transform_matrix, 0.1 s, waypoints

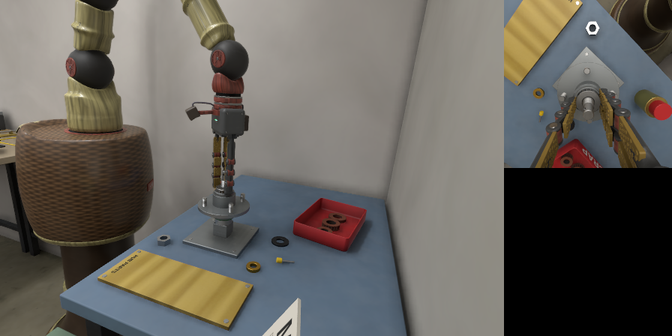R 480 -291 149, -1 0 -100, -38 92 0, 39. Base. Camera 522 -939 378, 3 96 -28, 100 -2 6
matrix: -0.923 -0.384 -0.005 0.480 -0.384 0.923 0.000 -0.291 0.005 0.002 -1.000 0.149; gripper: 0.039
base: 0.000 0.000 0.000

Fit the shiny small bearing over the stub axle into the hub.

matrix: -0.925 -0.380 -0.007 0.480 -0.380 0.925 -0.002 -0.291 0.007 0.001 -1.000 0.148; gripper: 0.051
base: 0.000 0.001 0.000
